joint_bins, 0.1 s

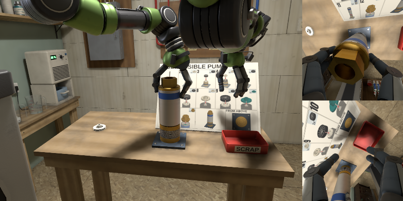R joints 25 16 81 34 -75 121, 583 -388 988, 0 0 -100, -85 -53 0, 67, tips 0 -43 145, 12 41 147, -12 41 147. L joints -39 35 55 25 -78 113, 531 -175 998, 4 21 -98, -23 -95 -21, 72, tips 0 45 145, 12 -45 146, -12 -45 147. Torso joints 816. Base. Camera -172 -237 1177, 94 18 -29, 17 -98 -4

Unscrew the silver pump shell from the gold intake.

128 128 128 128 128 128 136 128 128 128 128 128 128 128 128 128 126 125 133 108 139 176 117 128 128 128 128 128 128 128 128 128 128 128 128 128
